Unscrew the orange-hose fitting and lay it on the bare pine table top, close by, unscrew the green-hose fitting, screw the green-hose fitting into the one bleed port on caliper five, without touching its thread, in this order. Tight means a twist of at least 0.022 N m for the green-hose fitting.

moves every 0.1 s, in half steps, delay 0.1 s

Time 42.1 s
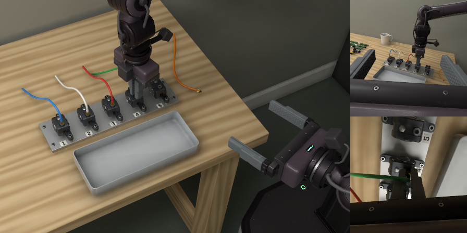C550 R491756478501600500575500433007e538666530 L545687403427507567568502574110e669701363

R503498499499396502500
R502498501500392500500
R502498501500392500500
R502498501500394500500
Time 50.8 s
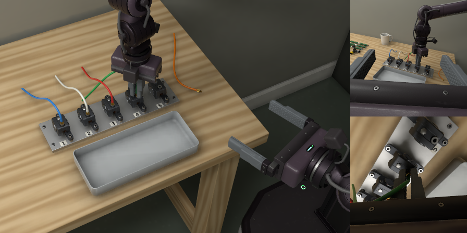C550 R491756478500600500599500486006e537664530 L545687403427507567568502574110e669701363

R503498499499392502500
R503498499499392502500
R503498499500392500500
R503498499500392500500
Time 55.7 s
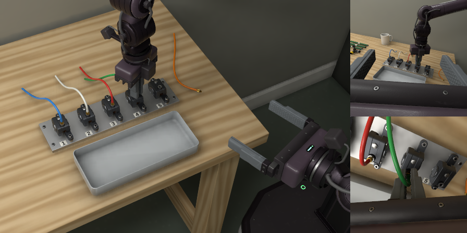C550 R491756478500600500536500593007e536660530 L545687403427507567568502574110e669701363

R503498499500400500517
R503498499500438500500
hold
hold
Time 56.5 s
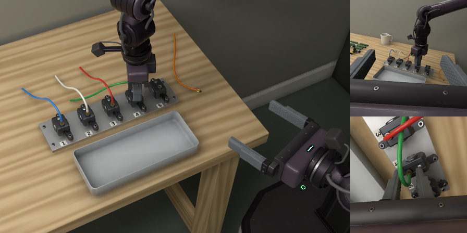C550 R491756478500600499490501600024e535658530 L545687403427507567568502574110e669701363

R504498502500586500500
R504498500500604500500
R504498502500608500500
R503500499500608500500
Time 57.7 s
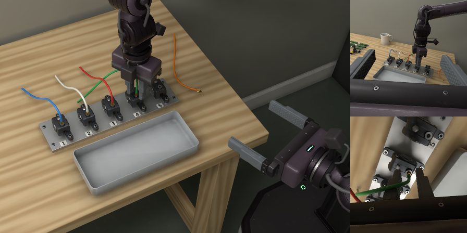C550 R491756478500600499576500434024e539667531 L545687403427507567568502574110e669701363

R503498499500520500500
R503498499
hold
hold
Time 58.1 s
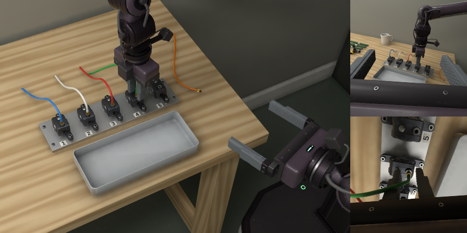C550 R491756478500600499569499428024e539667531 L545687403427507567568502574110e669701363

hold
hold
R503498499500500500476
hold
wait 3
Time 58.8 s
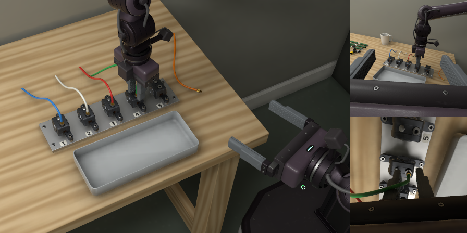C550 R491756478500600499569499428016e539667531 L545687403427507567568502574110e669701363

hold
hold
hold
R502498501500480500500
R502498501500436500500
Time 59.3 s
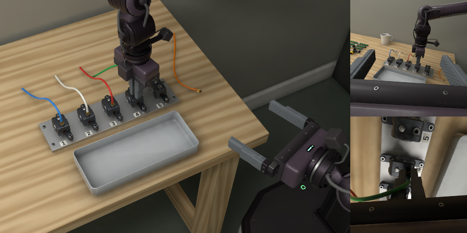C550 R491756478500600499571499430006e539667531 L545687403427507567568502574110e669701363

R502498501500404500500
R502496501500394500500
R502496501499392502500
R502496501499392502500e489480494
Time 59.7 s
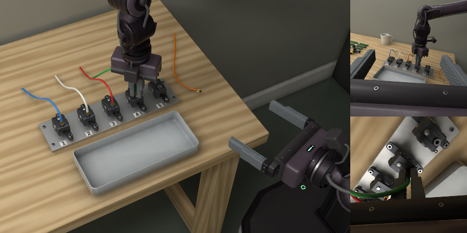C550 R491756478501600500600499494006e538664531 L545687403427507567568502574110e669701363

R502496501499392502500
R502496501501392503500
R502496501501392503500
R502496501500392500500
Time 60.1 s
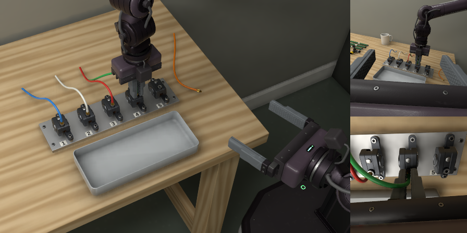C550 R491756478500600500571500570007e536661530 L545687403426507567568502574110e669701363

R502494501500392500500
R502494501499394502500
R502494501499394502500
R502494501499392502500
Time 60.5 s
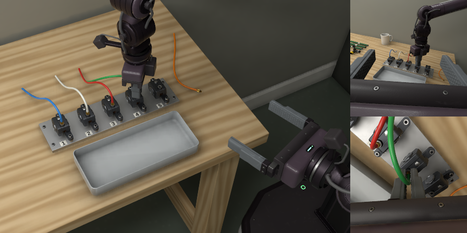C550 R491756478501600499496501600007e535658530 L545687403427507567568502574110e669701363

R503494499499392502500
R503494499500392500500e492480489
R503494499502412501500
R503498499500456500500
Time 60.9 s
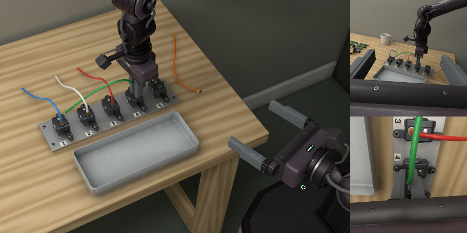C550 R491755478500600500425501566007e534654529 L545687403427507567568502574110e669701363

hold
R502498501500500500500
hold
hold
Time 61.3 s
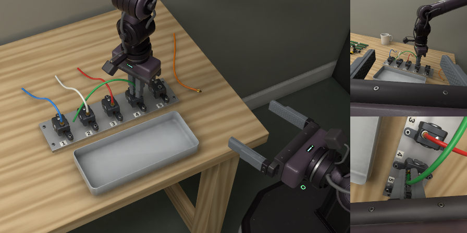C550 R491755478501600500418501557007e534654529 L545687403427507567568502574110e669701363

hold
hold
hold
hold
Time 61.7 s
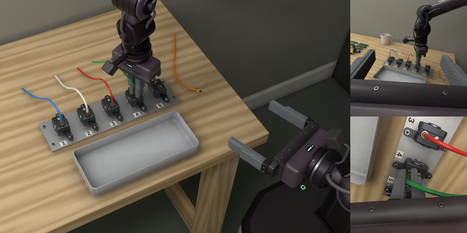C550 R491755478501600500418501557007e534654529 L545687403427507567568502574110e669701363

hold
hold
hold
hold
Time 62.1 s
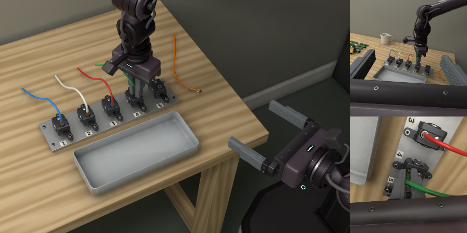C550 R491755478501600500418501557007e534654529 L545687403427507567568502574110e669701363

hold
R504488500
R506478501
R512476507
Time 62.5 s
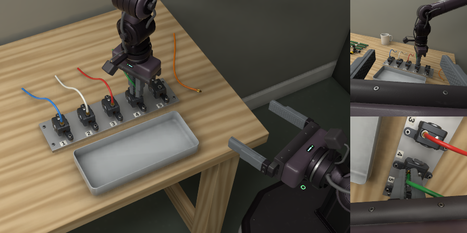C550 R491754478500600500418501557007e534653530 L545687403427507567568502574110e669701363

R524480510
R534488518
R541496522
R542498523
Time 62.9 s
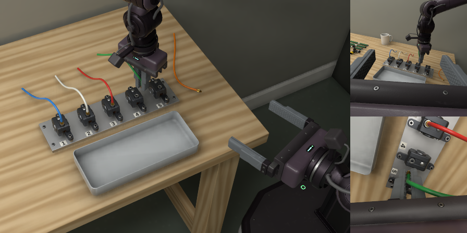C550 R497751481500600500418500557007e537652537 L545687403427507567568502574110e669701363

R541500522
R535506519502500501500
R528512515
R516514508
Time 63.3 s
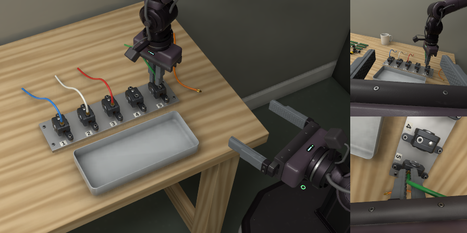C550 R505752485500600500418500557007e540651543 L545687403427507567568502574110e669701363

R508516502
hold
hold
R503498499
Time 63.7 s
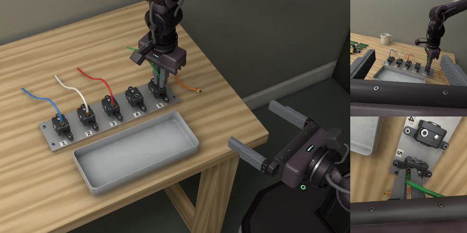C550 R506755486500600500418500557007e540652543 L545687403427507567568502574110e669701363

hold
hold
hold
R502500501
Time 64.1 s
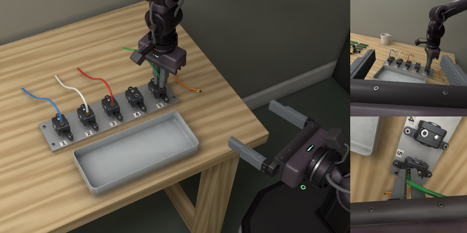C550 R506755486500600500418500557007e540652543 L545687403427507567568502574110e669701363

R503502499
R503504499
R503504499
R502504501
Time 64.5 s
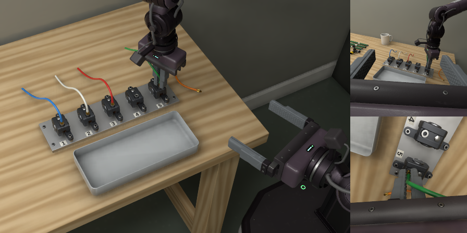C550 R506755486500600500418500557007e540653542 L545687403427507567568502574110e669701363

R502504501
hold
hold
R503500499499546502500
